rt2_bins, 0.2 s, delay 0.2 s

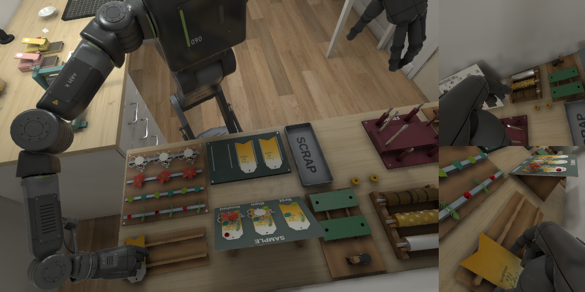R 459 -502 23, 0 0 -100, 29 96 0, 37, tips 15 11 124, 15 82 125, 6 44 74, -10 40 66, -22 39 59. L 440 212 401, 0 0 -100, -100 0 0, 96, tips 15 12 123, 21 -106 124, 4 -106 125, -13 -107 122, -28 -104 102. Base. Camera 664 -251 747, -48 18 -86, 49 87 -9

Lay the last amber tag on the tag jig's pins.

0 128 128 128 128 128 128 211 128 128 128 129 127 128 128 128 128 128 128 128 128 128 128 128 128 128 128 128 128 0 128 128 128 128 128 128 128 128 128 128 128 128 128 128 128 128 128 128
